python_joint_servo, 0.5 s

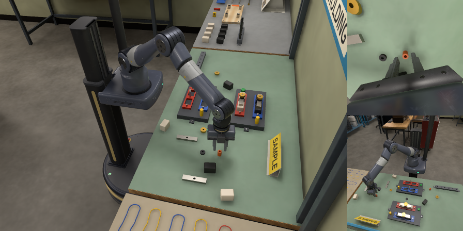R joints 32 62 57 0 61 49, 563 -308 888, 0 0 -100, 99 17 0, 34. Torso joints 546. Base. Camera 631 -1111 1816, -23 70 -67, 96 26 -6
arm.servo_j([0.551, 1.080, 0.990, 0.000, 1.065, 0.854])
arm.gripper.move(0.034)
torso.move(0.546)
base.move(0.000, 0.000, 0.000)

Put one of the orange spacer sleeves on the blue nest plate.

arm.servo_j([0.551, 1.130, 0.986, 0.000, 1.019, 0.853])
